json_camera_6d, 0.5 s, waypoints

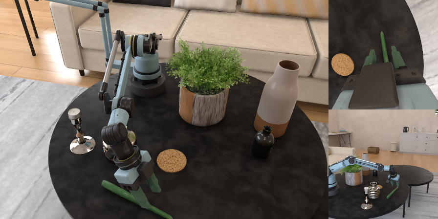R -39 236 774, 38 83 41, -48 56 -68, 46. Camera 1159, 0 -77 -63
{"arm": {"position": [-0.039, 0.236, 0.774], "rotation": [0.789, -0.059, -0.611, -0.481, 0.559, -0.675], "gripper": 0.046}}

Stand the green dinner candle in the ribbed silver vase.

{"arm": {"position": [-0.029, 0.248, 0.778], "rotation": [0.787, -0.068, -0.613, -0.480, 0.557, -0.678], "gripper": 0.046}}
